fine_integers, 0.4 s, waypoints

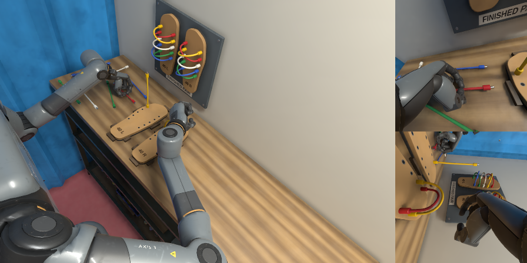R 631 5 136, 86 -1 -50, 19 93 30, 8, tips 17 29 108, 25 64 109, 6 44 75, -13 40 67. L 554 357 8, 2 -35 -94, -91 -41 13, 0, tips 18 -38 109, 24 -52 110, 6 -45 63, -14 -43 56. Base. Camera 166 -424 779, 51 42 -75, 75 -65 15
63063,462,13631,3905,20693,2075,825,1742,2917,10788,2549,6388,10920,560,4397,7510,-1312,4044,6654,55430,35738,770,24003,-15183,3022,0,1783,-3841,10880,2434,-5209,11022,560,-4520,6336,-1354,-4263,5622,0,0,0

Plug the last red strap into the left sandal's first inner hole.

63059,449,13622,3905,20693,2076,853,1711,2826,10723,2544,6470,10848,560,4385,7467,-1324,4066,6655,55349,35707,460,24008,-15182,3030,0,2328,-6654,8654,2234,-2495,8400,560,-4528,6338,-1333,-4190,5691,-9,1,0
